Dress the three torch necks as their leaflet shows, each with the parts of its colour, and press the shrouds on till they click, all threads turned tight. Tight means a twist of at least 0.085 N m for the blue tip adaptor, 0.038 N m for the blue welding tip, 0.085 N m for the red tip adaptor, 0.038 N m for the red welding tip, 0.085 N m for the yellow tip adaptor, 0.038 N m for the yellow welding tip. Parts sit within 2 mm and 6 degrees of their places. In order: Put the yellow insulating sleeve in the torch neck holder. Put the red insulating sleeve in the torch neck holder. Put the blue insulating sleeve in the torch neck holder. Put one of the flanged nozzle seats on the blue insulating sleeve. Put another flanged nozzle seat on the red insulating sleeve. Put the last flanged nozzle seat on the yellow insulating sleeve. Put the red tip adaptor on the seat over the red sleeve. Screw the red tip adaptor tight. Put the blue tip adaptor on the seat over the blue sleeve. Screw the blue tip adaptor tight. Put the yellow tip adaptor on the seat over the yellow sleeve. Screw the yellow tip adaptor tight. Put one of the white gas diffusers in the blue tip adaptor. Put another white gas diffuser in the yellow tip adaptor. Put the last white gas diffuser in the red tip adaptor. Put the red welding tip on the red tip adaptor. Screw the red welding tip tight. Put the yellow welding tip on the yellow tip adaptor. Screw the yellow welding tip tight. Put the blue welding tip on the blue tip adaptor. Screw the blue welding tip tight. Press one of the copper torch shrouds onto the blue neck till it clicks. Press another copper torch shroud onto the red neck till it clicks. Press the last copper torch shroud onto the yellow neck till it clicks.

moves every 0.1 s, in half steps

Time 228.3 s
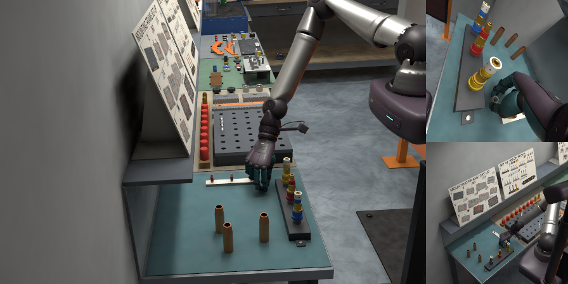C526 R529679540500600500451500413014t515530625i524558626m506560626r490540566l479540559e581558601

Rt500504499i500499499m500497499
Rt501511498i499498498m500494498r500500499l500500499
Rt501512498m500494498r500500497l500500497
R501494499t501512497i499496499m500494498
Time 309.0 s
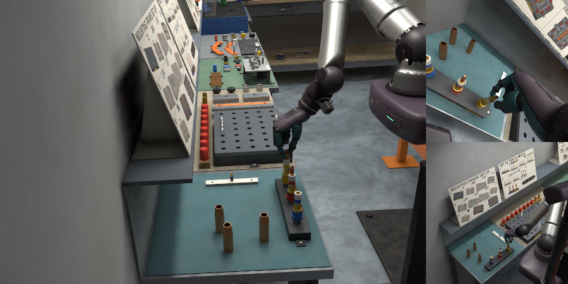C526 R545649534500600500400500499000t505538625i526557626m506545570r490542562l479541556e591534596

Rt508510498i495490497
Rt509506499i495493498
hold
Rt508505499
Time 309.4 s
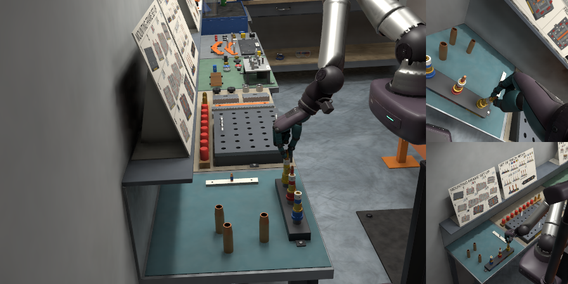C526 R545648534500600500400500499000t509541624i522555626m506545570r490542562l479541556e591534596

Ri498493497
Rt508506498i497493497
Rt508507497i497492496
Rt508508497i497491497
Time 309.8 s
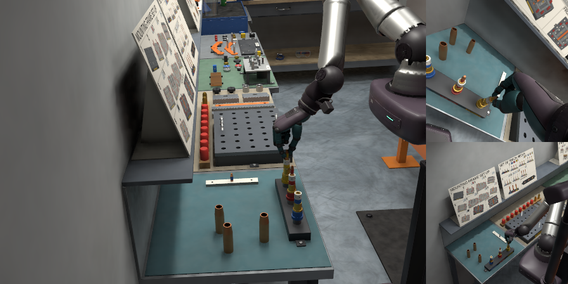C526 R545649534500600500400500499000t511540624i519557626m506545570r490542562l479541556e591534596

hold
Rt507510497
Rt504499500i499500500
Rt504497500i499503500
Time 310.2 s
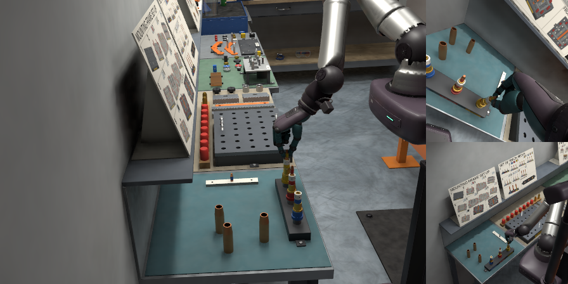C526 R545649535500600500400500499000t514538625i516558626m506545570r490542562l479541556e591534596

Rt504495499i499505499
Rt501496499
Rt495498500i504502500
Rt490502500i508499500
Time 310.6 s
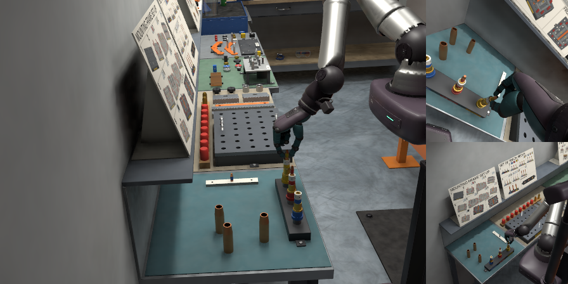C526 R545649534500600500400500499005t514534624i518562626m506545570r490542562l479541556e591534596

Rt489505500i510495500
Rt493506500i506494500
Rt500507500i501493499
Rt506509499i496491498
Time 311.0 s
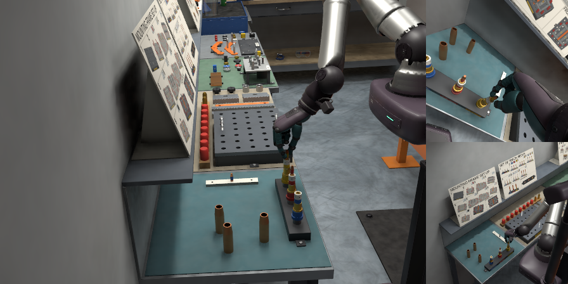C526 R545649534500600500400500499000t506541624i525555625m506545570r490542562l479541556e591534596

Rt509510498i496490497
Rt508505499i496493498
Ri497494498
Rt508505499
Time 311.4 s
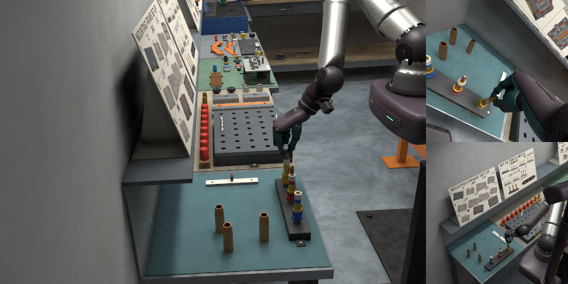C526 R545649534500600500400500499000t509541624i522555626m506545570r490542562l479541556e591534596

Rt508506498i497493497
Rt508507497
Rt508508497i497492497
hold
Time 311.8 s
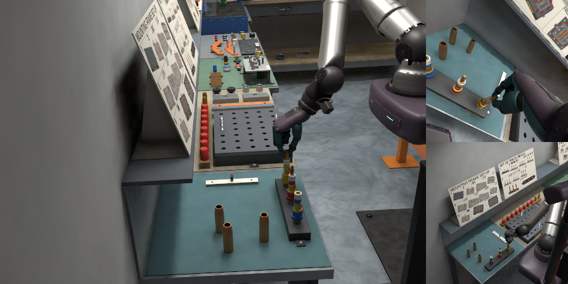C526 R545649534500600500400500499000t512539624i518557626m506545570r490542562l479541556e591534596

Rt507509497i498490497
hold
Rt504498500i499501500
Rt503495500i499504500
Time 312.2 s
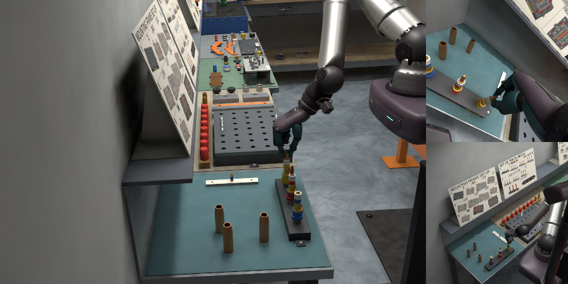C526 R545649535500600500400500499000t515538625i516558626m506545570r490542562l479541556e591534596

Ri499505499
Rt498497499i502503499
Rt492500500i507500500
Rt489504500i510497500
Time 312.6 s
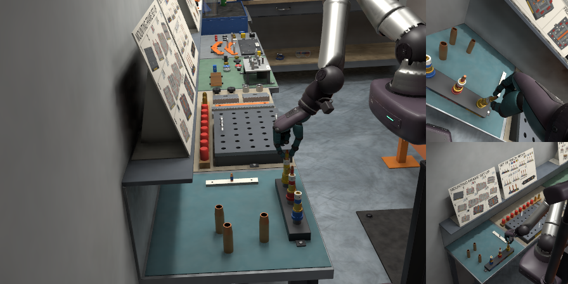C526 R545649534500600500400500499004t512534624i520561626m506545570r490542562l479541556e591534596

Rt491505500i509495500
Rt497507499i503494499
Rt504508499i498492498
Rt508510499i495490498
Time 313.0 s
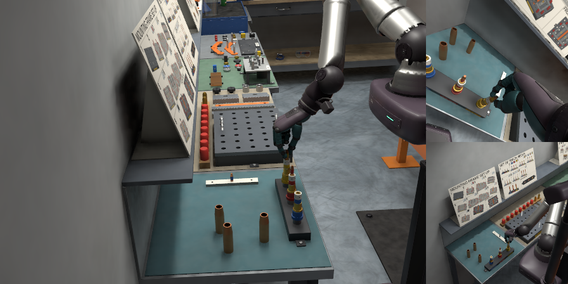C526 R545649534500600500400500499000t508542624i525554625m506545570r490542562l479541556e591534596

Rt509506500i496493499
hold
Rt507504498i497494497
Rt507506498
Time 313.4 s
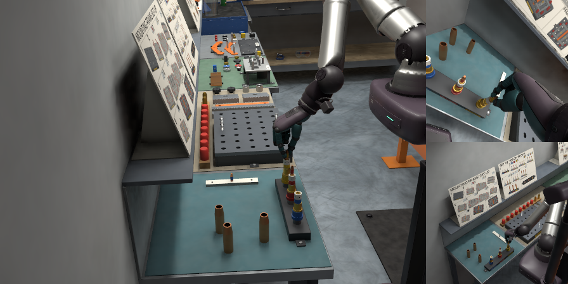C526 R545648534500600500400500499000t510541624i522555626m506545570r490542562l479541556e591533596

Rt508506497i497493496
Rt508507497i497492496
Rt508508497i497491497
Rt508509497
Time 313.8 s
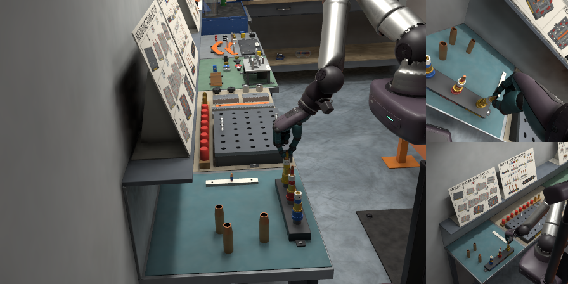C526 R545649534500600500400500499000t512539624i518557626m506545570r490542562l479541556e591534596

hold
Rt504499500i499500500
Rt503496500i499503500
Rt503495500i499505500
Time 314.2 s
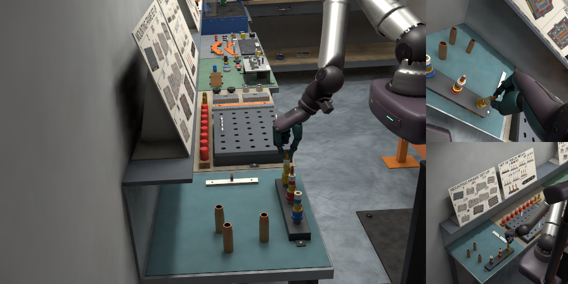C526 R545649535500600500400500499000t516536624i516559626m506545570r490542562l479541556e591534596

Rt500496500i501504500
Rt494499500i505502500
Rt490502500i509498500
Rt489505500i509495500
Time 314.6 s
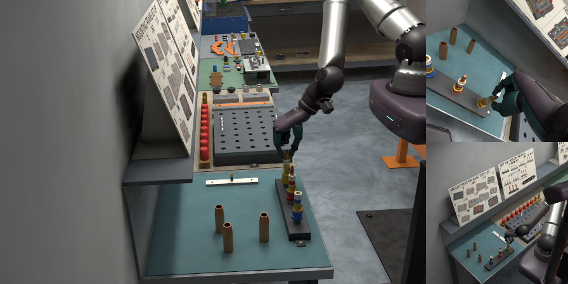C526 R545649534500600500400500499003t509535624i522560626m506545570r490542562l479541556e591534596

Rt494506499i505494499
Rt502508499i500492498
Rt507510499i496491498
Rt509509499i496490498
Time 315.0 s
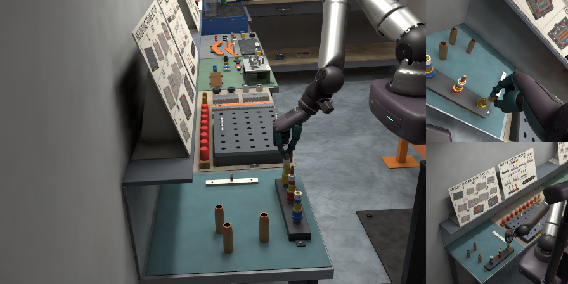C526 R545649534500600500400500499000t508543624i524554626m506545570r490542562l479541556e591534596

Rt508505499i496494498
hold
Rt508505498i497494497
Rt508506498i497493497
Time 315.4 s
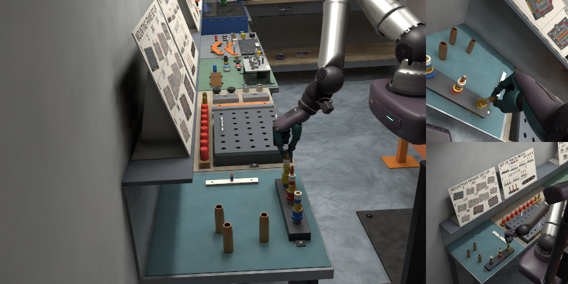C526 R545649534500600500400500499000t510541624i521556626m506545570r490542562l479541556e591533596

Rt508507497
Rt508508497i497491496
hold
Rt507509497
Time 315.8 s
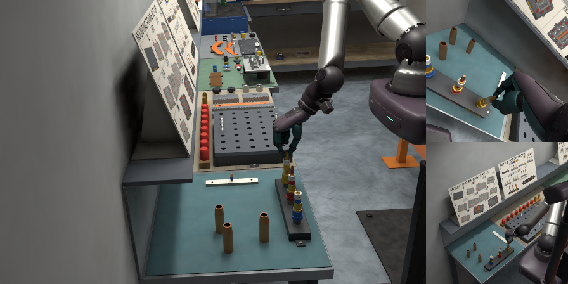C526 R545649535500600500400500499000t513539624i516557625m506545570r490542562l479541556e591534596

Ri501490497
Rt504506498i501493498
Rt503499499i500500499
Rt503495500i499505500
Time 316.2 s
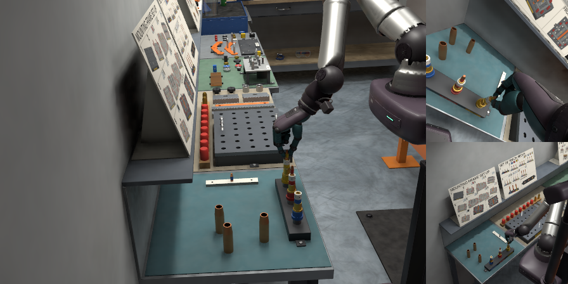C526 R545649535500600500400500499000t514538624i516558625m506545570r490542562l479541556e591534596

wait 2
Rt499498500i500502500
Ri501501500
Rt500501500i500499500
Rt500499500i500499500m500500502r500499501l500500501
Rt499499500m500499504r499500502l500498503
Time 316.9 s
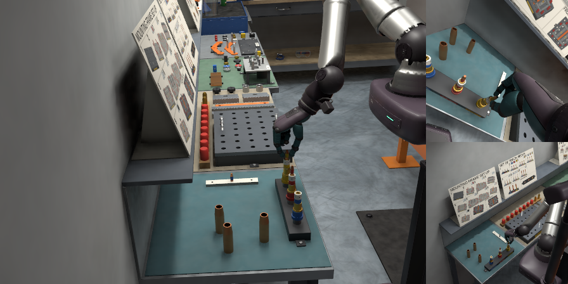C526 R545649534500600500400500499004t516534624i516561626m506545571r490541563l479541556e591534596

hold
Rt499504500i500495500m500499503r500499503l500499503
hold
Ri500494500
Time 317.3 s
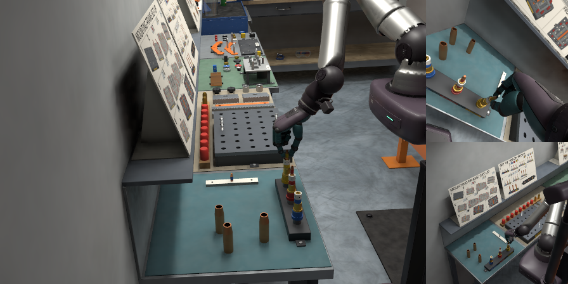C526 R545649534500600500400500499000t515536624i516558626m507543574r490540566l478539560e591534596

Rt500504500i500499499
Rt500501500i500496499
Rt500505498i501492497m500500498r500500499l501500499
Rt501508497i502489497m500500497r500500497l501500497
Rm500500497
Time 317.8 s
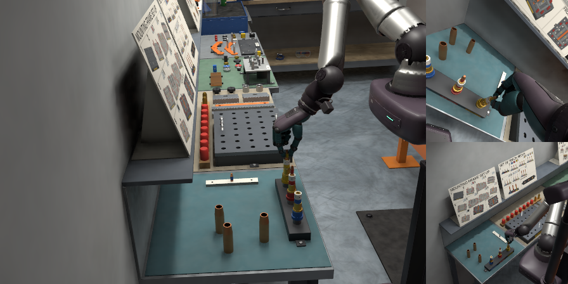C526 R545649534500600500400500499000t515537624i516557626m507544572r490540564l479539558e591534596

Rm500500497r500500497
Rm500500497r500500497l501500497
Rm500500497
Rm500500497r500500497
Rm500500497r500500497l500500498
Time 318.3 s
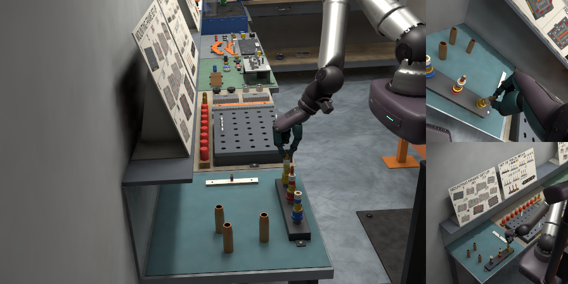C526 R545649534500600500400500499000t515537624i516556626m507544568r490540561l479539555e591534596

hold
Rm500500497r500501497l500500498
hold
hold
Rm500501498r499501499l500501499
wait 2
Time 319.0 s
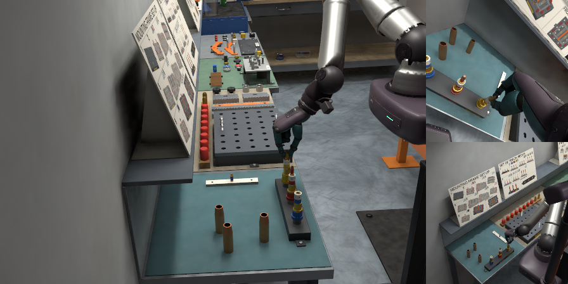C526 R545649534500600500400500499000t515538624i516557626m507545563r490541557l479540552e591534596

Rr500502499l500501499
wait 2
Rt501505498i501495498m500500501r500499501l500499501
Rt500496500i500504500m500500502r500498502l500499502
Rt499495500i501505500m500500503r500498503l501499503
Rt496497500i504503500m500500503r500499503
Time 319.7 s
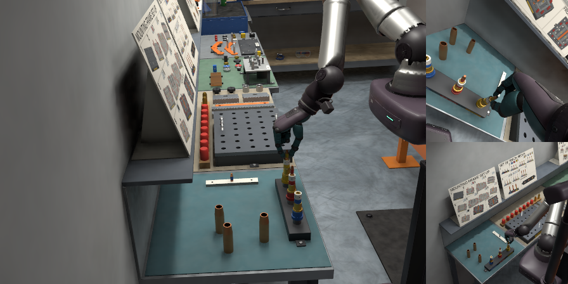C526 R545649534500600500400500499004t515534624i517560626m507545566r490541558l478540553e591534596

Rt492501500i507499500l501500502
Rt490504500i508496500m500500502r500500502
Rt493506500i506495500l500500502
Rt499507500i501494500m500500502
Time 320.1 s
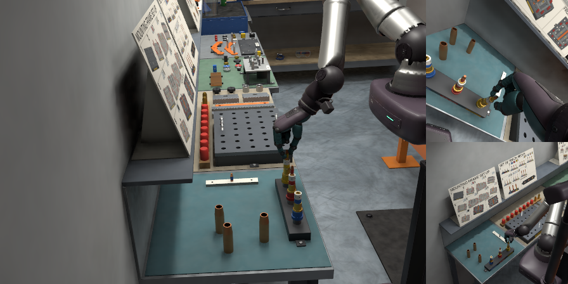C526 R545649534500600500400500499000t505538624i526557626m507545568r490541561l479540555e591534596

Rt505509499i497491498r500500501
Rt509509498i496490497
Rt509505499i496493498r500500501
hold
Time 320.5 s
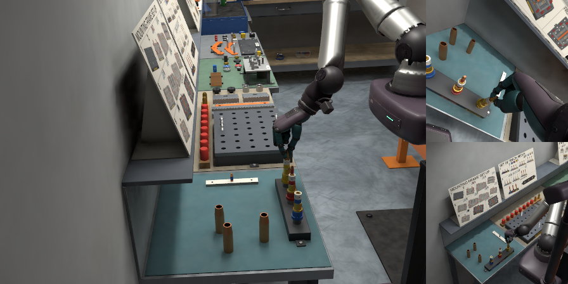C526 R545649534500600500400500499000t509543623i523554626m507545569r490541562l478540556e591534596

Rm500500501
Rt507504499i497493497
Rt507505498
Rt508506497i497491496r500500501l501500501
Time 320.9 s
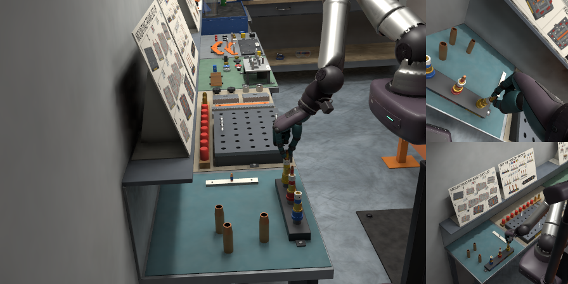C526 R545649534500600500400500499000t510540624i520556627m507545570r490541562l479540556e591533596

Rt508507497i497491496
Rt508508497
Ri500490497
Rt504498500i500501500
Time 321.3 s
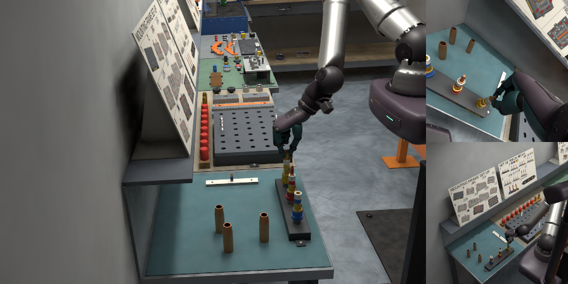C526 R545649535500600500400500499000t514539624i516557626m507545570r490541563l479540557e591534596

Rt503495500i499504500
Rt502494500i499505500
Rt499496500i502503500
Rt493499500i506500500
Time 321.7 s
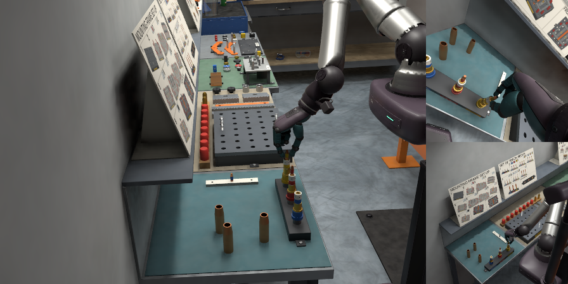C526 R545649534500600500400500499005t515533624i517561626m507545570r490541563l479540557e591534596

Rt489503500i509497500
Rt490506500i509495500
Rt495507500i504494500
Rt503508499i499492498
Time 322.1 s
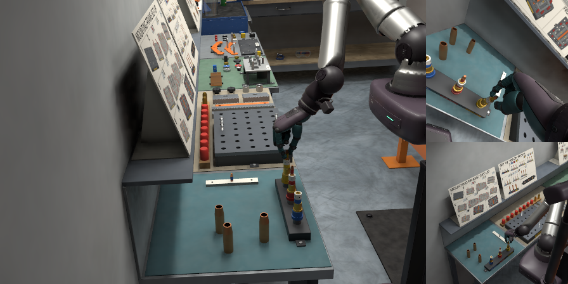C526 R545649534500600500400500499000t505538624i526557626m507545570r490541563l479540557e591534596

Rt508510498i496490497
Rt510506499i496492498
hold
Ri496494498
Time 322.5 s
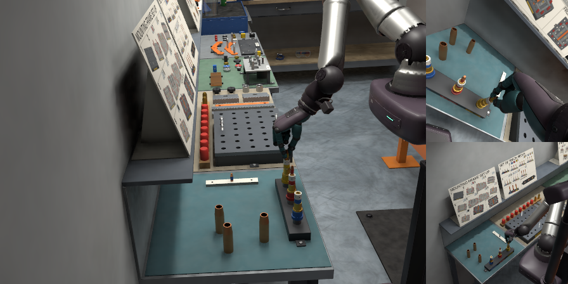C526 R545648534500600500400500499000t510542624i523554627m507545570r490541563l479540557e591534596

Rt506504499
Rt507505498i497493497
Ri497492496
Rt507507497i497491496
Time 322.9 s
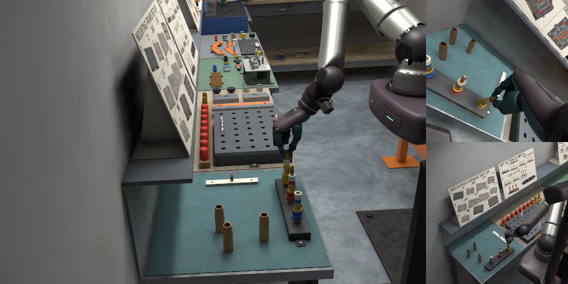C526 R545649534500600500400500499000t511539624i519556626m507545570r490541563l479540557e591534596

Rt508508497
hold
Rt504499500i499500500
Rt503497500i500502500
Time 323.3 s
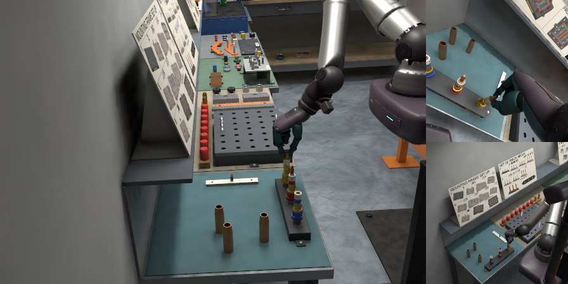C526 R545649535500600500400500499000t515538624i516557626m507545570r490541563l479540557e591534596

Rt502495500i499505500
Rt500496500i500503500
Rt495498500i504502500
Rt490501500i508498500
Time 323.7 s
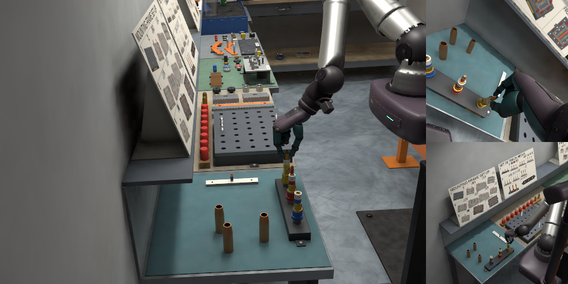C526 R545649534500600500400500499004t514534624i518561626m507545570r490541563l479540557e591534596

Rt489505500i510496500
Rt493506500i507494500
Rt500508499i501493499
Rt506509499i496491498
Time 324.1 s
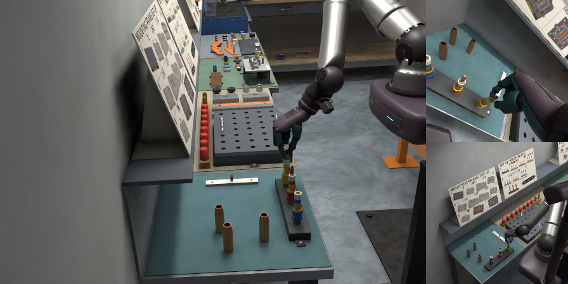C526 R545649534500600500400500499000t506541624i525554626m507545570r490541563l479540557e591534596

Rt509509498i495490497
Rt508504499i496493498
hold
Rt507504499
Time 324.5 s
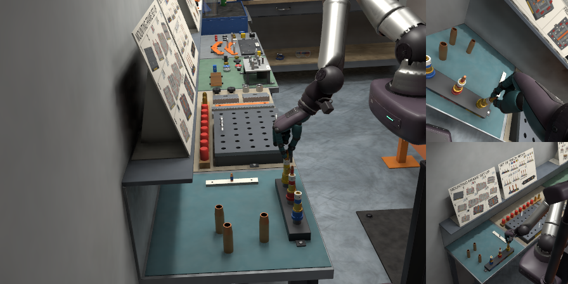C526 R545649534500600500400500499000t510541624i522555627m507545570r490541563l479540557e591534596

Rt507505498i497493497
Rt508506498
Rt508507497i497491496
Rt508508497i498490496
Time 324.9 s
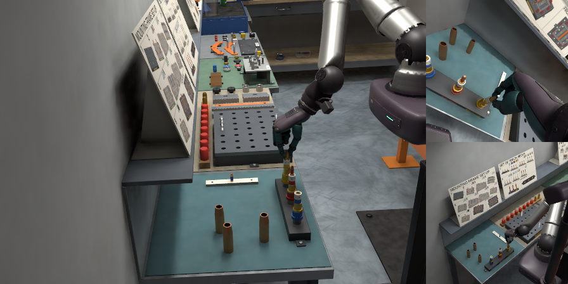C526 R545649534500600500400500499000t512539624i518557626m507545570r490541563l479540557e591534596

hold
Ri500490497
Rt504497500i499501500
Rt504494500i499504500
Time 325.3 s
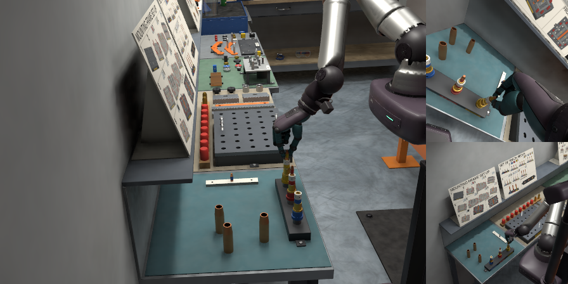C526 R545649535500600500400500499000t514537624i516557626m507545570r490541563l479540557e591534596

Ri499505500
Rt498497500i502503500
Rt492500500i507500500
Rt489504500i510496500
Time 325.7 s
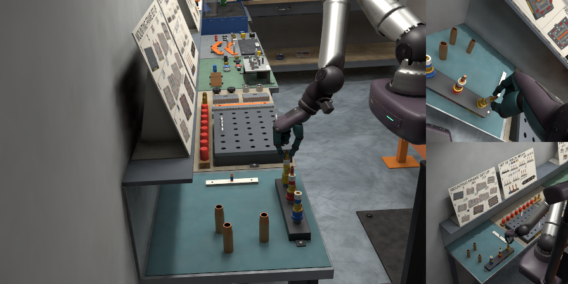C526 R545649534500600500400500499004t511534624i520560626m507545570r490541563l479540557e591534596

Rt490505500i508495500
Rt497507500i503494499
Rt504508499i498492498
Rt508510498i495490497
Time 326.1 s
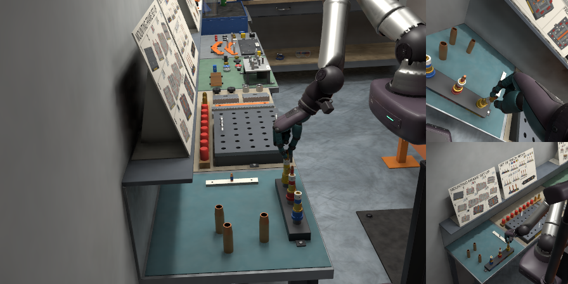C526 R545649534500600500400500499000t507542624i525554626m507545570r490541563l479540557e591534596

Rt509506499i496493498
hold
Ri497493498
Rt508505498i497493497
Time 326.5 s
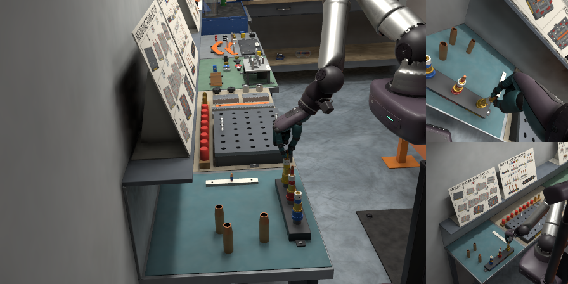C526 R545649534500600500400500499000t509542624i522555626m507545570r490541563l479540557e591534596

Ri496492497
Rt509506498
Rt509507498i497491497
Rt509507498
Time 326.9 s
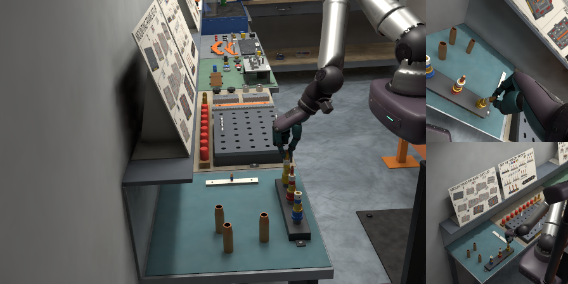C526 R544649535500600500400500499000t511541624i517556626m507545570r490541563l479540557e591534596

hold
Rt505497500i499501500
Rt505494500i500504500
Rt505493501i499506500
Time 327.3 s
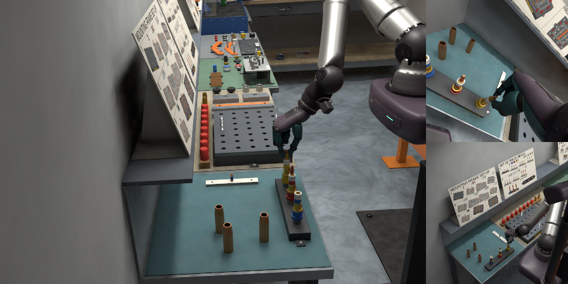C526 R545649535500600500400500499000t515536624i516558626m507545570r490541563l479540557e591534596

Rt501495500i501504499
Rt494498500i505501500
Rt490502500i509498500
Rt489505500i509495500
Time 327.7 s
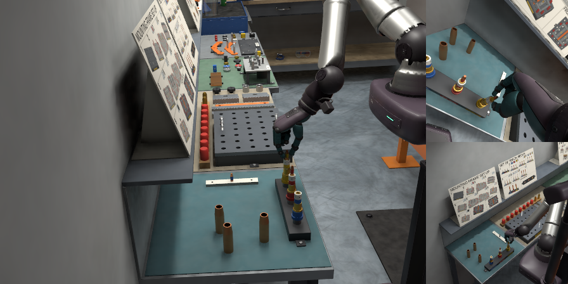C526 R545649534500600500400500499003t509534624i522559626m507545570r490541563l479540557e591534596

Rt494507500i505494500
Rt501508499i500493499
Rt507509499i496491498
Rt508509498i495490497
